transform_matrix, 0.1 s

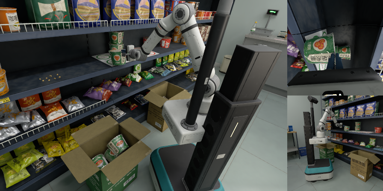R 605 401 962, 90 41 -14, 12 6 99, 3. Base. Camera -624 585 1330, 81 -25 -52, -25 -96 8
matrix: -0.413 0.122 0.903 0.605 0.911 0.063 0.408 0.401 -0.008 0.991 -0.137 0.962; gripper: 0.003
base: 0.000 0.000 0.000

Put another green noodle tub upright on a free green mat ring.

matrix: -0.396 0.060 0.916 0.605 0.918 0.037 0.395 0.402 -0.011 0.997 -0.070 0.950; gripper: 0.000
